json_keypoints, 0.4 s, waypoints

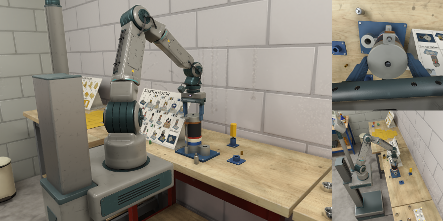R 504 88 183, 0 0 -100, -17 99 0, 77. Base. Camera -403 -743 500, 65 73 -22, 74 -67 -3
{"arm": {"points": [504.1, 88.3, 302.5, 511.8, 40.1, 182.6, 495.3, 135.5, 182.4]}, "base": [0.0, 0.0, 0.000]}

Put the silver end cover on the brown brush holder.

{"arm": {"points": [504.2, 88.5, 301.4, 513.1, 32.9, 181.6, 494.1, 143.0, 181.2]}}
